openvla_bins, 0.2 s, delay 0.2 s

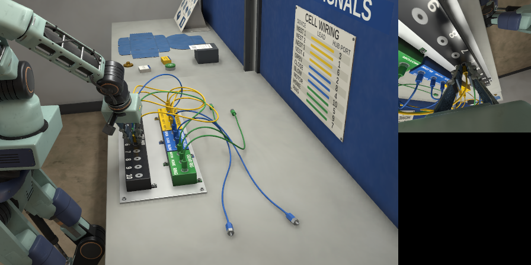R -195 14 1349, 9 53 85, -99 0 10, 15. Base. Camera 687, -3 -89 -45

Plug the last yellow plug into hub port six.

128 128 128 128 128 128 49 128 128 128
